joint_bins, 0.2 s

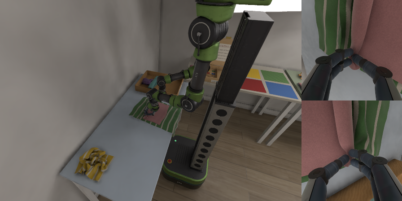R joints -23 -8 82 4 -83 23, 410 -101 848, 50 0 -87, 87 0 50, 0, tips 0 -13 145, 12 3 146, -12 4 147. L joints -25 -7 80 4 -83 24, 414 90 848, 49 0 -87, -87 0 -49, 0, tips 0 9 145, 12 -5 147, -12 -6 147. Torso joints 844. Base. Camera 74 888 1760, 27 -70 -66, -93 -36 0

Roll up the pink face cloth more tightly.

128 129 127 128 128 128 0 128 128 128 128 128 128 128 128 128 128 129 126 128 129 127 0 128 128 128 128 128 128 128 128 128 128 128 128 128
